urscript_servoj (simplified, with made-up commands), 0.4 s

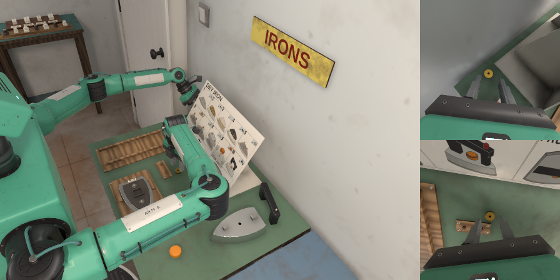R joints 89 1 -97 82 -91 82 -115, 554 122 42, 0 0 -100, 27 -96 0, 40. L joints 76 44 -75 53 108 -62 127, 814 383 51, 37 -49 -79, -80 -61 0, 40. Torso joints 577. Base. Camera 201 -642 936, 41 62 -67, 85 -52 4
right: servoj([1.5513, 0.0223, -1.6985, 1.4317, -1.5810, 1.4377, -1.9996])
right: rq_move(163)
left: servoj([1.3202, 0.7653, -1.3149, 0.9172, 1.8936, -1.0823, 2.2131])
left: rq_move(162)
set_torso([0.577])
set_base([0.000, 0.000, 0.0000])

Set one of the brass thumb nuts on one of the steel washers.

right: servoj([1.5459, 0.0224, -1.7021, 1.4297, -1.5851, 1.4335, -2.0003])
